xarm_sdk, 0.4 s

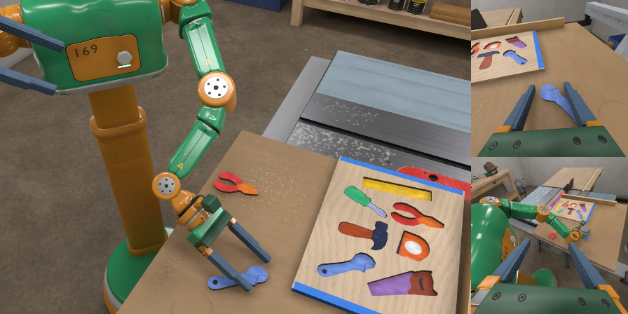R 269 -87 381, 9 82 -56, 94 -26 -24, 80. L 534 166 41, 68 52 -52, 61 -79 0, 59. Camera 921 -17 768, -66 25 -71, 34 94 0
right.set_servo_cartesian([268.8, -86.7, 380.8, -157.2, -52.4, 55.9])
right.set_gripper_position(850)
left.set_servo_cartesian([534.2, 165.9, 40.6, 179.6, -58.8, 38.1])
left.set_gripper_position(632)

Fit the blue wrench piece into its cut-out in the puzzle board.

right.set_servo_cartesian([268.9, -86.7, 380.7, -157.3, -52.4, 55.9])
left.set_servo_cartesian([533.9, 165.7, 35.7, 179.4, -58.8, 38.4])
